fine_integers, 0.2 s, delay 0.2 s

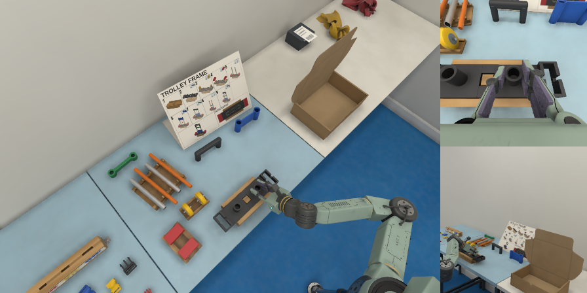R 708 -68 78, 79 -1 -61, 0 -100 0, 31. Base. Camera 574 311 1142, 32 -33 -89, -68 -74 3
70831,-6847,7837,28182,-17,13766,3098,0,0,0

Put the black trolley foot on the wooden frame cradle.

70835,-6851,7842,28190,-25,13756,4819,1,0,1
